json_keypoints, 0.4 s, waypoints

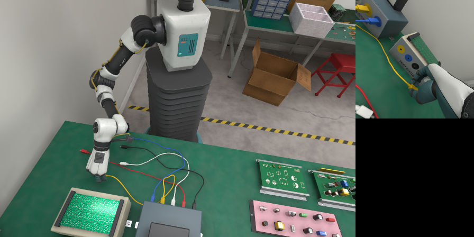R 425 -465 69, 1 -19 -98, 95 -30 7, 8, tips 15 36 123, 24 58 125, 8 59 125, -10 43 56, -22 42 51. Base. Camera 791 -306 870, -57 24 -78, 29 95 8
{"arm": {"points": [423.4, -442.5, 187.2, 411.7, -461.0, 68.4, 438.3, -469.3, 70.4], "thumb": [15.4, 35.7, 123.4], "index": [23.5, 58.5, 124.7], "middle": [8.2, 58.7, 124.8], "ring": [-9.9, 42.9, 55.8], "little": [-21.8, 42.2, 51.0]}, "base": [0.0, 0.0, 0.000]}

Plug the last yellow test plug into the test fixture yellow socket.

{"arm": {"points": [437.1, -432.2, 200.0, 439.0, -451.1, 81.1, 458.9, -450.5, 83.0], "thumb": [17.2, 61.5, 111.5], "index": [21.5, 46.5, 119.7], "middle": [4.9, 44.7, 117.7], "ring": [-10.0, 43.2, 55.6], "little": [-21.3, 41.5, 51.3]}, "base": [-0.1, -0.1, 0.000]}
